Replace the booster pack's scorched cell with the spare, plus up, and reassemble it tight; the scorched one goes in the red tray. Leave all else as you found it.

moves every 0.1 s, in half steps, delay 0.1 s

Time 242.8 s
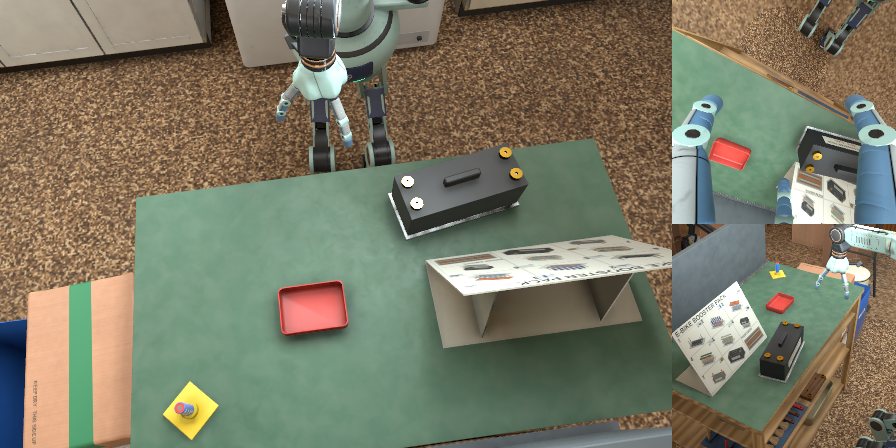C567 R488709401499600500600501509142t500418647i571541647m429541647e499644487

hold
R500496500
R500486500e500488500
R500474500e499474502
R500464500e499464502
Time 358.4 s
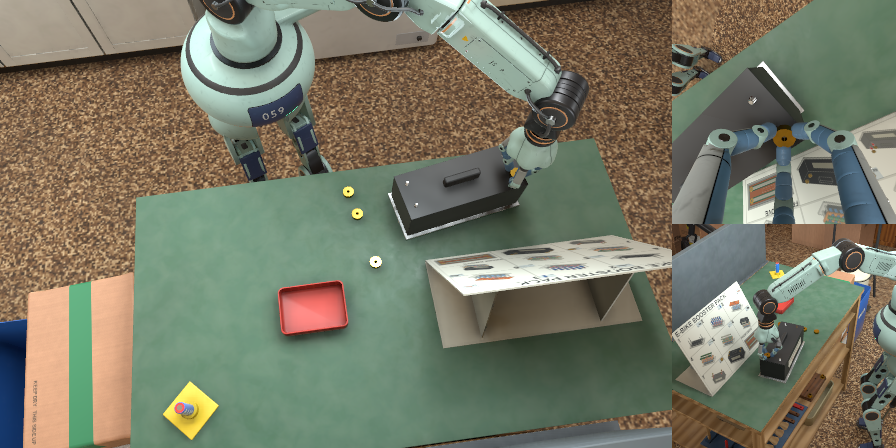C567 R589743383500600500570501428020t500482646i515509646m485508646e518652423

R499498502500384500500
R499498502500382500500
R499498502500384500500i487491493m515495493
R499498502498384499500
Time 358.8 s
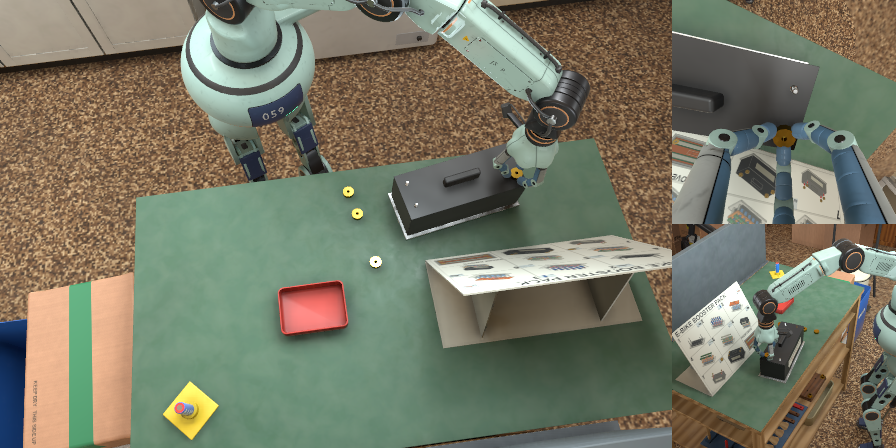C567 R589743383499600500599501511020t500482646i515510646m485508646e518652424

R499498502498384499500
R499498502500382500500
R497498500500382500500
R497498500498382499500
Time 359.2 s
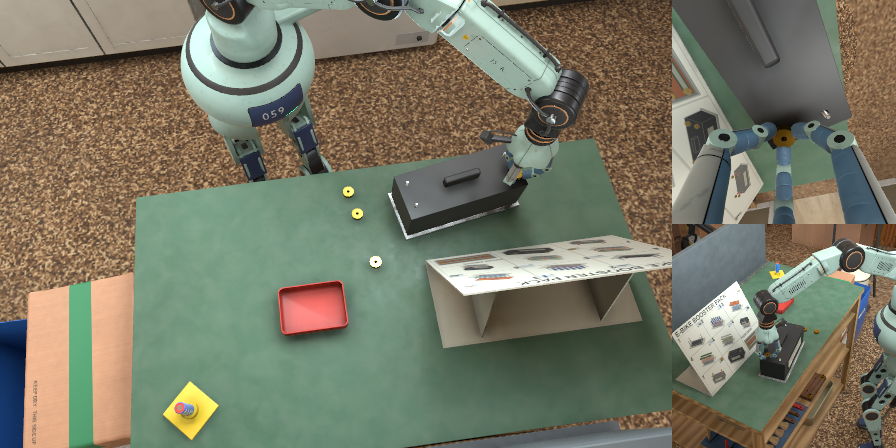C567 R589743384500600500554500584020t500482646i515509646m485509646e518651424

R497498500498382499500
R497498500500382500500t500506498i491493495m512496495
R497498500500384500500t500502499i497498498m504499498
R498498499498400499500t500499500i501501500m499501500
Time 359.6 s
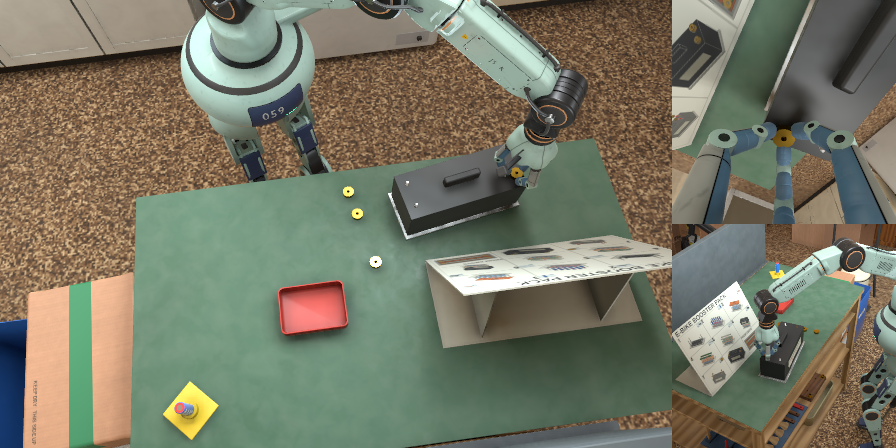C567 R589743384500600500458500591020t500481646i515509646m485508646e518651424

R498500499498480499500t500497500i503502500m497502500
R498500499500570500500t500497500i503502500
R500500500502612501500
R500500500502618501500t500500499i502501500m498502500
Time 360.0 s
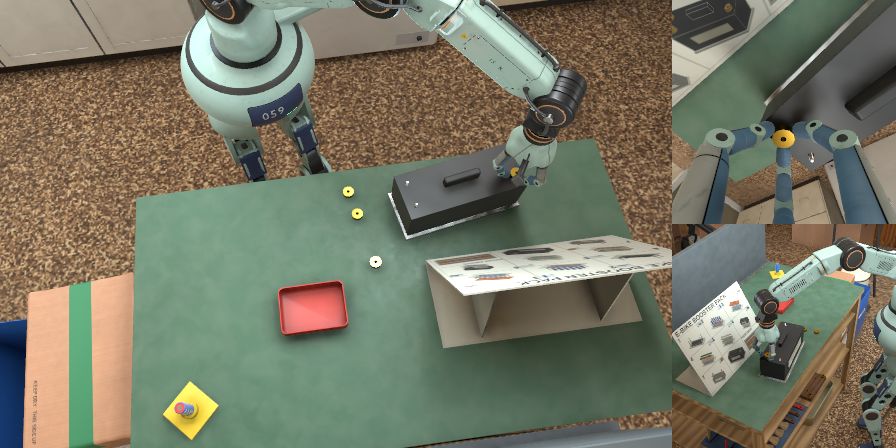C567 R589743383501600499454501589026t500479646i517511646m482510647e517650424

R500500500500616500500
R500500500500616500500i501500500m498501500
R499500502502616501500t500499501i501500500
R500502500502618501500t500498501i501500500
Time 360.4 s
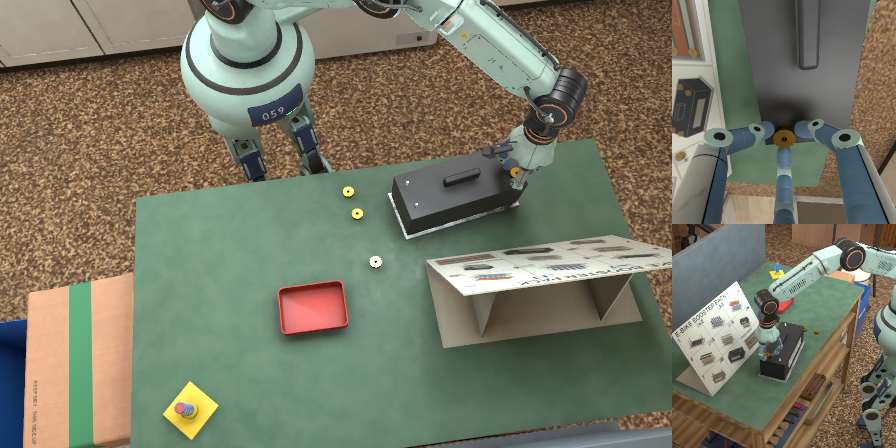C567 R589743384500600499550501586029t500479645i519512646m480512647e518651424

R503500500502618501500i501500500
R500500500502618501500
R500500500500618500500
R500500500500618500500i501500500
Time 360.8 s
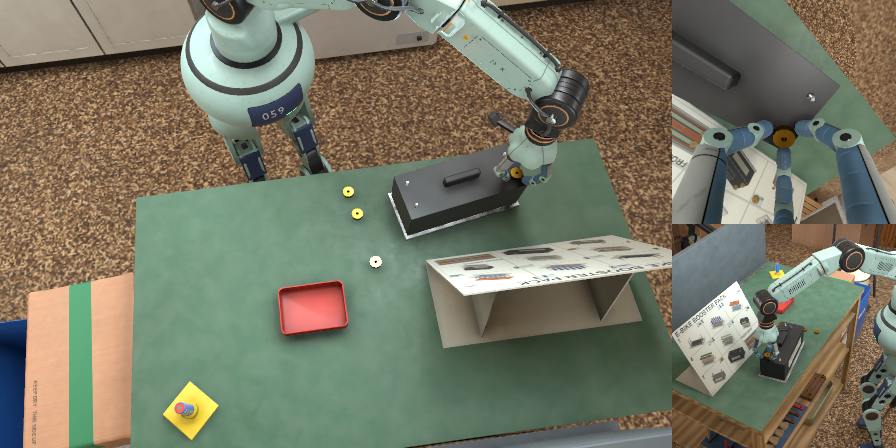C567 R589743384499600500599501514031t500477646i520512646m479512647e518651424

R500498500502616501500
R500500500502618501500
R500500500500618500500
R500500500500616500500
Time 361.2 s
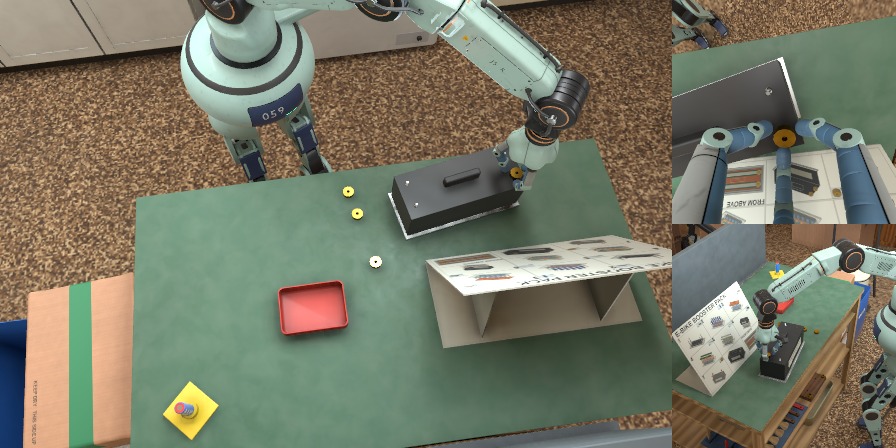C567 R589743384499600501573501431031t500477646i521512646m479512647e518652423

R500500500500616500500
R500500500502616501500
R500500500502618501500
R498500499500618500500
